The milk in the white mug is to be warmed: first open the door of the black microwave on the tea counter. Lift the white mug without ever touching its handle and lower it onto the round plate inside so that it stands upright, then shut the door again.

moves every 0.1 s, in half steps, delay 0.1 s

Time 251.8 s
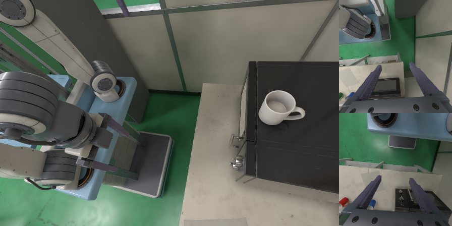C561 R447601275500600500521500598080e373539269 L449580396500600500521500598080e392539355

hold
R500504500 L500504500
R500514500e500516500 L500514500e500516500
R500532500e500532500 L500532500e500532500
R500550500e500548500 L500550500e500548500
R500564500e500556500 L500564500e496556498
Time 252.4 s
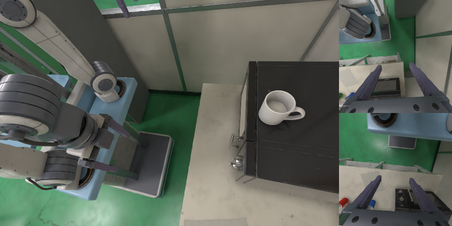C561 R446603275500600500521500598080e373540269 L449582396500600500521500598080e392540355

R500568500e500558500 L500568500e496558498
R500566500e500558500 L500566500e498558499
R500560500e500558500 L500560500e498558499
R500556500e500558500 L500556500e500558500
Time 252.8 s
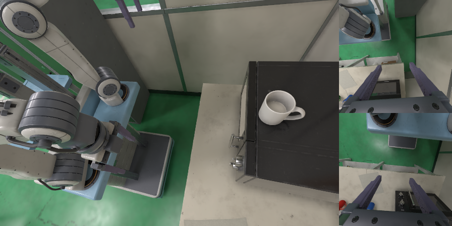C561 R447613275500600500521500598080e373549269 L449592396500600500521500598080e392549355

R500556500e500558500 L500556500e500558500
R500556500e500558500 L500556500e500558500
R500558500e500558500 L500558500e500558500
R500558500e500558500 L500558500e500558500
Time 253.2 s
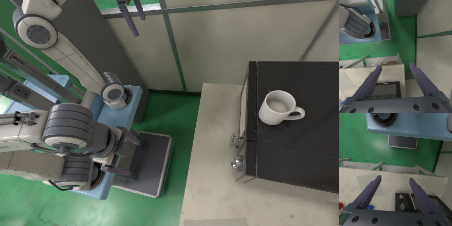C561 R447622275500600500521500598080e373558269 L449601396500600500521500598080e392558355

R500552500e500558500 L500550500e502558501
R500538500e500552500 L500538500e504552502
hold
hold
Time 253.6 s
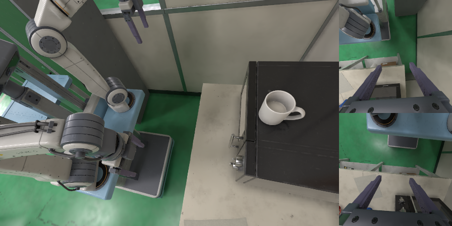C561 R447630275500600500521500598080e373566269 L449609396500600500521500598080e392567355

hold
hold
L511516485493490501500
L523532464484480502494
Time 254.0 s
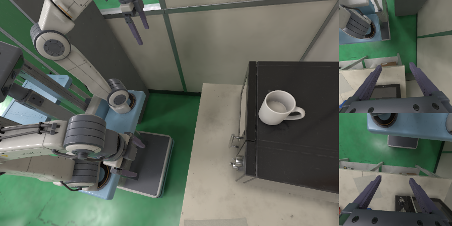C561 R447631275500600500521500598080e373569269 L449610396500600500521500598080e392569355

L546558437472464506500
L564578414461450510494
L579592396455438514500
L586600386452432517495
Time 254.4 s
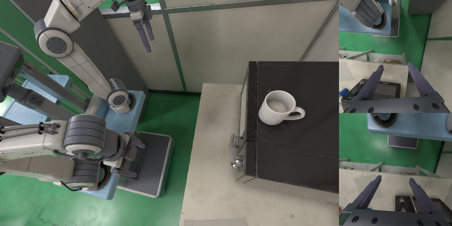C561 R447631275500600500521500598080e373569269 L455617388499599489506512599070e395568357

L590602381451428519500
L591600379450426521496
L592598380452426523500
L592596380453424526496
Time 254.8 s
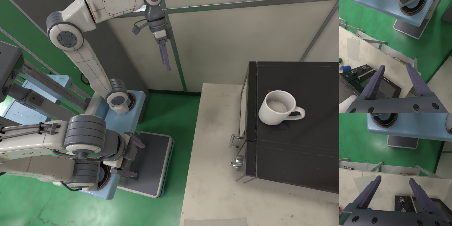C561 R447631275500600500521500598080e373569269 L468633371498593463469534589061e404568362

L594594383454424527500
L594590383456424529495
L592588386459424531500
L593588389460422533496
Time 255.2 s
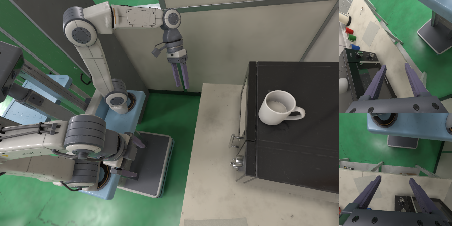C561 R447631275500600500521500598080e373569269 L484649350505580440430546555052e415570366

L592588393464422535500
L591588395466422536496
L589588398469422539500
L589588400471420540496
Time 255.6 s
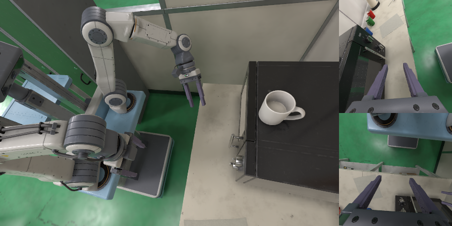C561 R447631275500600500521500598080e373569269 L498662334518569430408537513044e427573366

L588588402473420541500
L586588406475422540497
L575580416479430535500
L563568431483440530500
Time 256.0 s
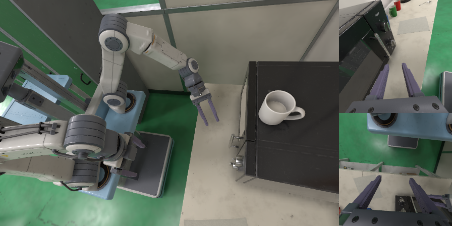C561 R447631275500600500521500598080e373569269 L511675318532565431406515470037e440579362

L547548448487456521500
L532532465492468514500
L519518480495482507500
hold
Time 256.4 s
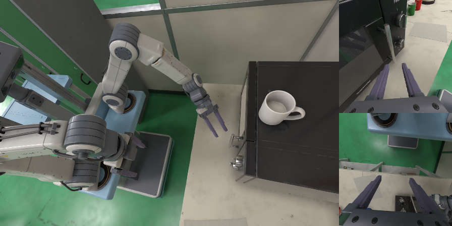C561 R447631275500600500521500598080e373569269 L518683311540564435414502449037e448584356

hold
hold
hold
L508502490
L518506482
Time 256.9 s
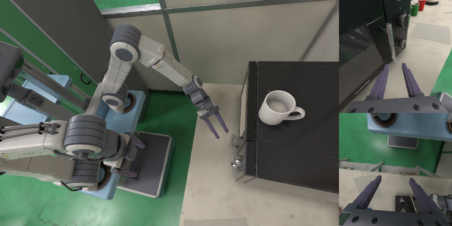C561 R447631275500600500521500598080e374569269 L519684310542564436416500446037e448585355

L530508465
L538508455
L538506451
L535504452
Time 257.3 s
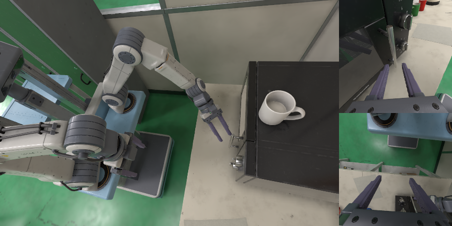C561 R447631275500600500521500598080e373569269 L523685305541564436416500446037e451587353

L527502459
L519500469500500500464
hold
L506500492
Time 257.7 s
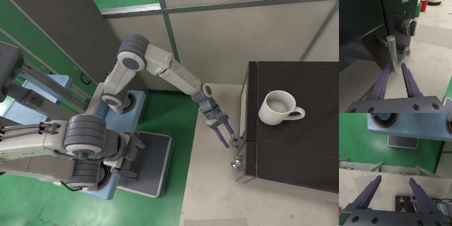C561 R447631275500600500521500598080e373569269 L527685299541564436416500446034e453589349

hold
R500500500500498500500 L504500495
R508502501494492500500 L497500497500502500500
R521502502484480498500 L489500500500506500500
R540506503471464497500 L472500506500512500500
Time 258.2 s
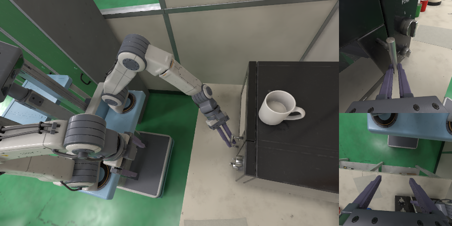C561 R447631275500600500521500598080e374569269 L528686299541565436416500446012e454590349

R558506506458450496500 L452500513500518500500
R569508511450440495500 L420500527500530500500
R576508514445434492500 L390500546500540500500
R585510515442432494500 L382500560500544500500
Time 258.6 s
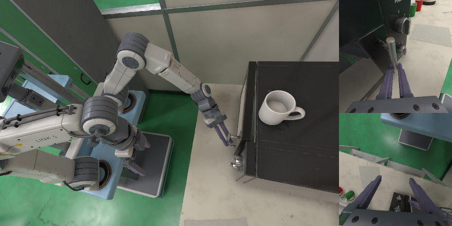C561 R454632276504598482499518598080e380568270 L522686300536564433412500453012e453588351

R586508518440430493500 L371500577500550500500
R589506521440432493500 L370500591500552500500
R588504523440432495500 L374500602500550500500
R589502526440432495500 L380500613500550500500
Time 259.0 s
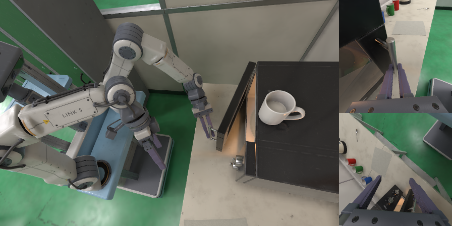C561 R467634278518588456466548581080e389569274 L504685310518564426403500476012e449585359

R589502526439434496500 L390500621500548500500
R588500528436434498500 L399500629500548500500
R587498529436436498500 L410500636500546500500
R588496534435436499500 L422500643500546500500
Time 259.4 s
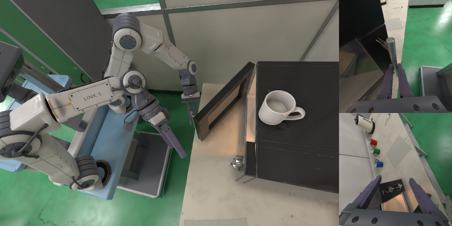C561 R480634282538570440444569546080e397571281 L487685328498564424400500503012e447584369

R589494536435436499500 L432500649500544500500
R590494539433436500500 L443500654500542500500
R589494541433436500500 L454500659500542500500
R588496543432438502500 L469500660500540500500
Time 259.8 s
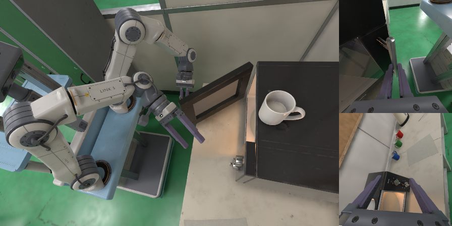C561 R494633287560548436437577499080e402573287 L476685349479564426404500527012e447587380

R587496546434438503500 L480500660500540500500
R585500550434440503500 L493500659501538498500
R583500549436442502500 L503500655501536498500
R569502543445452501500 L511500632503530499500
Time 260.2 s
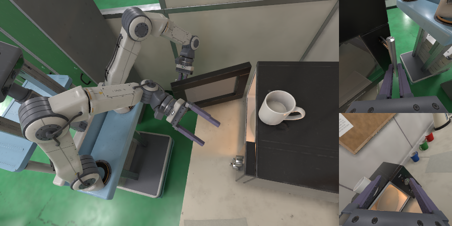C561 R508633294579528446444568453080e407576291 L471685373463564432412500548012e450593390

R553502535456462501500 L512500602503522499500
R531502524473476502500 L510500565
R517500511
L502500516500500500500
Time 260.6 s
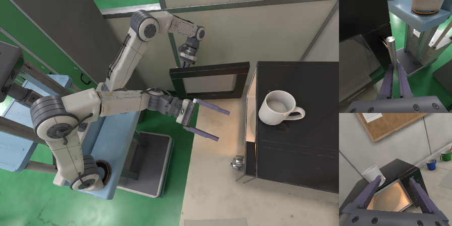C561 R517633300590516459457551426080e412578292 L473685391454564439420500560012e454601397

hold
hold
hold
R510500506492492499500 L500500500500498500500
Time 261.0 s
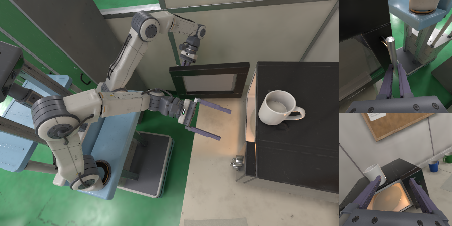C561 R518633300591516461458549424080e412578292 L473685393453564439421500561012e454602398

R522500515480484501500
R542502528465470501500
R559504541452458502500
R568506550441450502500
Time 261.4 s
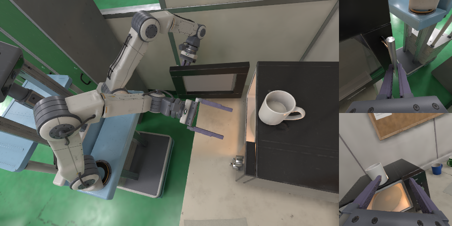C561 R520633302593513466463543417080e413579292 L473685393453564439421500561012e454602398

R572506551437446500500
R573506547442450500500
R571506538451458499500
R559504524468472500500
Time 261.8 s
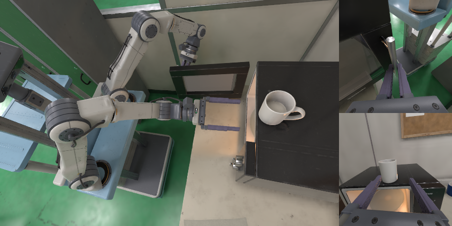C561 R531634309599506488487514402080e419582291 L473685393453564439421500561012e454602398

R545502512
hold
R513500501498498499500
hold
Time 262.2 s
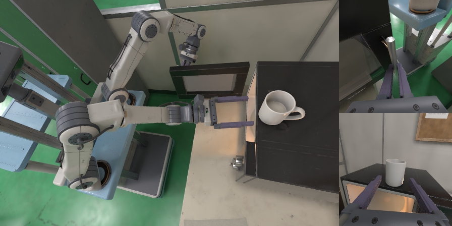C561 R539635312600505499499500400080e424584290 L473685393453564439421500561012e454602398

hold
hold
R515498500
R530500500
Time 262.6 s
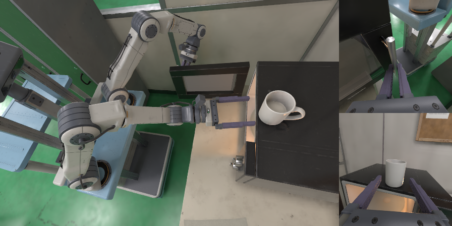C561 R540635312600505500500500400080e425584290 L473685393453564439421500561012e454602398

R555500499
R572500499
R578500500
R576500499
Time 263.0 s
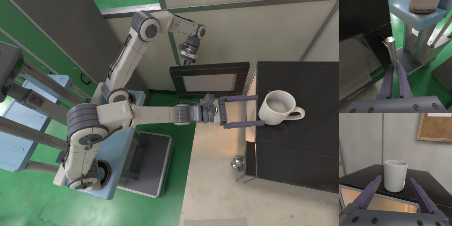C561 R548635312600505500500500400080e429587290 L473685393453564439421500561012e454602398

R565500499
R554498500
R543498500
R532500500
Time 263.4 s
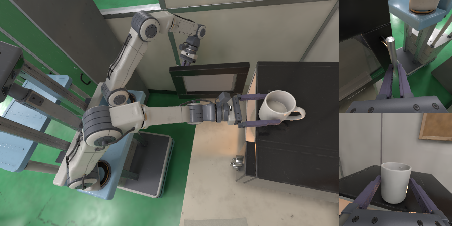C561 R557635312600505499499500400080e435593290 L473685393453564439421500561012e454602398

hold
R509500499
hold
hold
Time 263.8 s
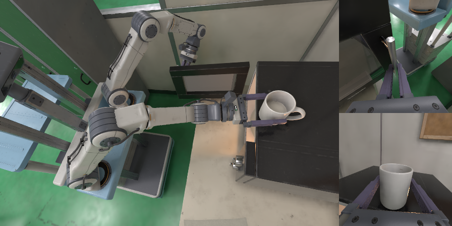C561 R561635312600505500500500400080e437596291 L473685393453564439421500561012e454602398

R500498500500500500460
R500498500500500500460
R500500500500500500490
R500500500500500500490
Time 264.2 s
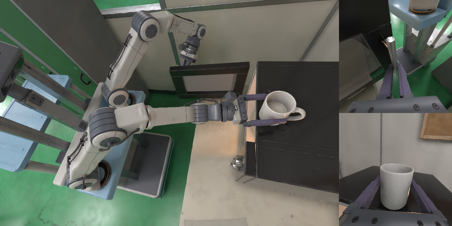C561 R562635312600505500500500400077e437596291 L473685393453564439421500561012e454602398

R500498500500500500490
R500490500
R500480500
R500470500
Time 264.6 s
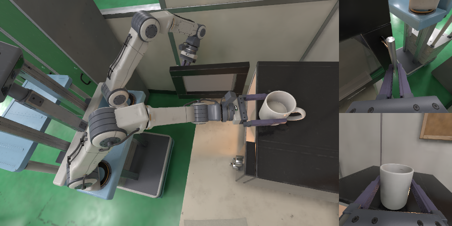C561 R562635312600506500500500400077e437596291 L473685393453564439421500561012e454602398

R500462500
hold
R500482500
hold
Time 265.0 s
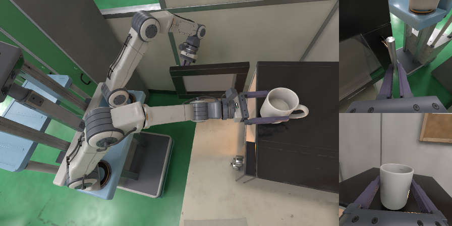C561 R562630312600506500500500400077e436594290 L473685393453564439421500561012e454602398

hold
hold
hold
R481496503
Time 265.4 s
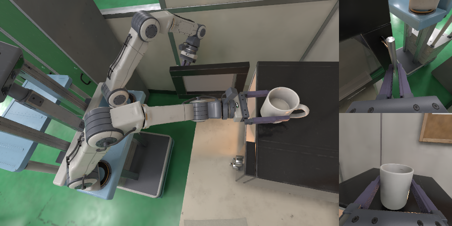C561 R562630312600505500500500400077e436594290 L473685393453564439421500561012e454602398

R458494509
R422492516
R392490521
R372492523
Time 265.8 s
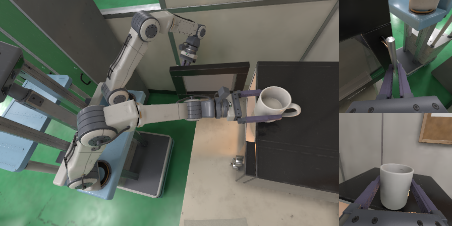C561 R557629313600505500500500400077e433591290 L473685393453564439421500561012e454602398

R360500525
R370528522
R387562518
R421600513
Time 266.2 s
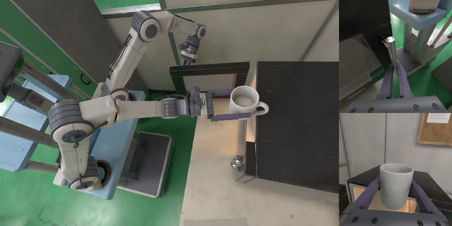C561 R535630317600505500500500400077e421582290 L473685393453564439421500561012e454602398

R451626508
R477644504
R491650501
R497650501
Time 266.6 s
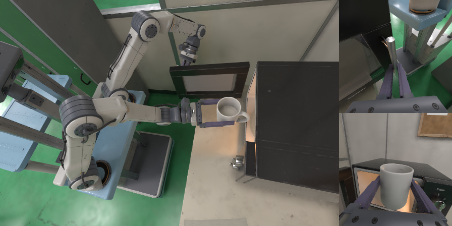C561 R527649318600505499499500400077e423586295 L473685393453564439421500561012e454602398

R504648502
R521640502
R540628501
R554596500
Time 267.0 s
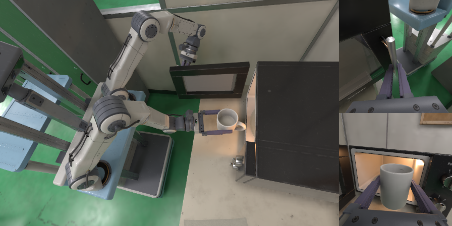C561 R528672319600505500500500400077e436600303 L473685393453564439421500561012e454602398

R556562499
R541528500
hold
R509502499
